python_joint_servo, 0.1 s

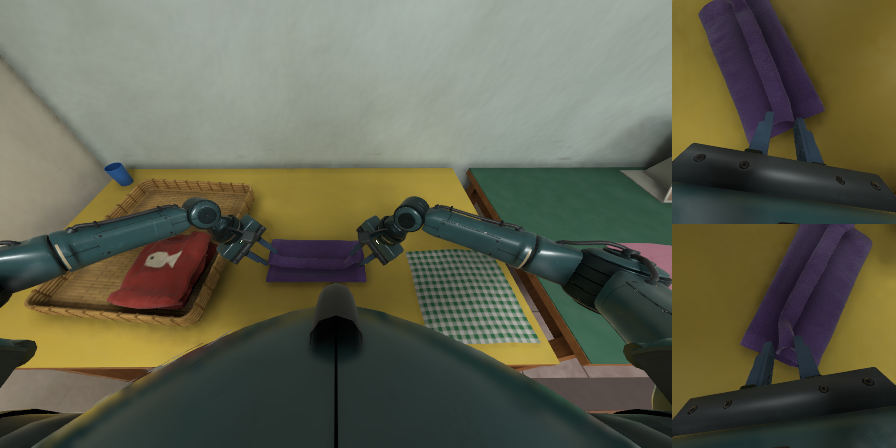R joints 51 37 -76 96 73 -59 -80, 440 -62 50, 4 47 -88, 73 59 35, 28. L joints 56 54 -82 96 90 -53 -99, 443 187 52, 5 -47 -88, -73 58 -35, 29. Torso joints 444. Base. Head 0 50. Camera 106 0 588, 64 0 -77, 0 -100 0
right.servo_j([0.891, 0.642, -1.318, 1.673, 1.279, -1.028, -1.403])
right.gripper.move(0.028)
left.servo_j([0.981, 0.943, -1.434, 1.676, 1.576, -0.923, -1.722])
left.gripper.move(0.029)
torso.move(0.444)
base.move(0.000, 0.000, 0.000)
head.move(0.000, 0.871)

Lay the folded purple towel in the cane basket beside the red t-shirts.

right.servo_j([0.905, 0.677, -1.304, 1.713, 1.301, -1.051, -1.401])
left.servo_j([1.002, 0.977, -1.428, 1.702, 1.602, -0.945, -1.730])
head.move(0.000, 0.869)
